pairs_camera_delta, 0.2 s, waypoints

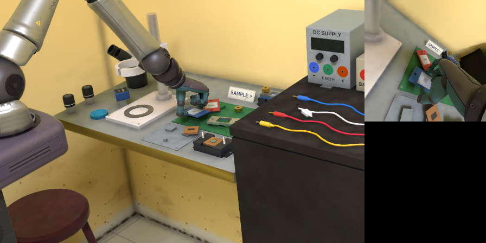R 34 -23 1777, 14 90 42, 76 -37 54, 28, tips 17 18 107, 16 78 107, 6 44 64, -10 41 58, -22 41 52. Camera 742, -13 -90 -41

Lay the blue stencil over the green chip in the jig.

position x=+7 y=-6 z=-42 rotation rx=+0.1 ry=-1.6 rz=-0.1 grip=-15 thumb thumb_x=+0 thumb_y=+3 thumb_z=-1 index index_x=+0 index_y=-5 index_z=-1 middle middle_x=+0 middle_y=+0 middle_z=+0 ring ring_x=+0 ring_y=+0 ring_z=+0 little little_x=+0 little_y=+0 little_z=+0
